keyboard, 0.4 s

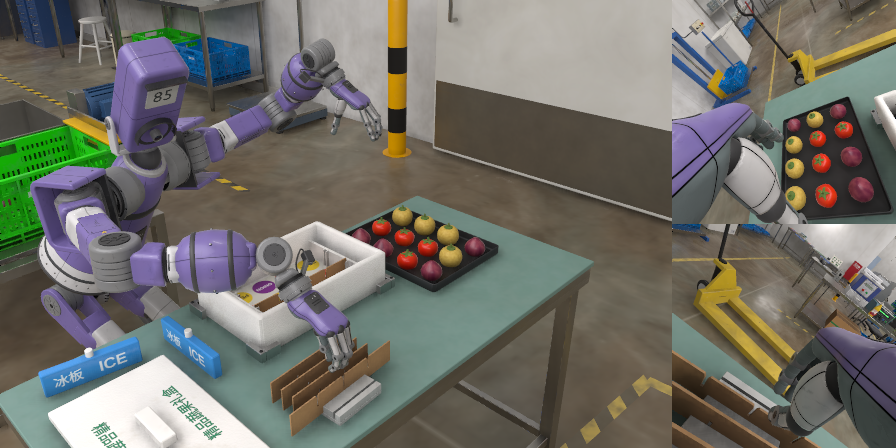R -31 802 1009, 9 99 -9, 75 -13 -65, 14, tips 15 33 124, 21 61 125, 4 61 126, -12 62 122. L 25 603 1689, 0 100 0, -89 0 45, 96, tips 15 12 123, 21 -106 124, 4 -106 125, -13 -107 122. Base. Camera 905, -2 46 89, 100 4 0

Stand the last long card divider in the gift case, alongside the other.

R> d2 f12 s7 x1
